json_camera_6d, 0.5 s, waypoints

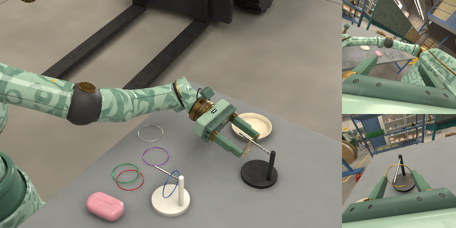R 181 70 1199, 76 57 -31, -62 50 -61, 67. L -273 -335 1308, 4 69 -72, -93 -25 -28, 110. Camera 1746, -1 -77 -64
{"right": {"position": [0.181, 0.070, 1.199], "rotation": [0.195, -0.651, -0.733, -0.623, 0.495, -0.606], "gripper": 0.067}, "left": {"position": [-0.273, -0.335, 1.308], "rotation": [0.372, -0.681, -0.631, -0.928, -0.247, -0.281], "gripper": 0.110}}

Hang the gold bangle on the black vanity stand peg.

{"right": {"position": [0.187, 0.080, 1.199], "rotation": [0.182, -0.664, -0.725, -0.616, 0.498, -0.611], "gripper": 0.082}, "left": {"position": [-0.273, -0.335, 1.308], "rotation": [0.372, -0.681, -0.631, -0.928, -0.247, -0.280], "gripper": 0.110}}
